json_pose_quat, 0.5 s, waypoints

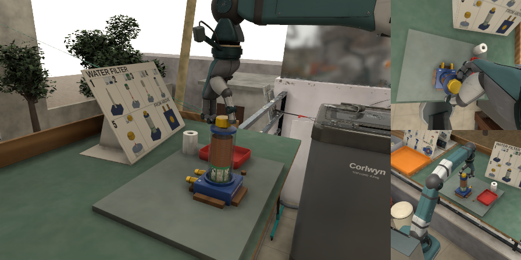R 577 -37 187, -42 43 -80, 56 -57 -60, 38, tips 15 18 124, 23 69 96, 4 72 101. Base. Camera 477 495 351, 28 -90 -32, -95 -31 4
{"arm": {"position": [0.577, -0.037, 0.187], "rotation": [0.294, -0.878, -0.359, 0.121], "gripper": 0.038, "thumb": [0.015, 0.018, 0.124], "index": [0.023, 0.069, 0.096], "middle": [0.004, 0.072, 0.101]}, "base": [0.000, 0.000, 0.000]}

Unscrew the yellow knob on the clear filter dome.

{"arm": {"position": [0.581, -0.035, 0.187], "rotation": [0.315, -0.939, 0.132, -0.043], "gripper": 0.039, "index": [0.023, 0.070, 0.096], "middle": [0.004, 0.073, 0.101]}}
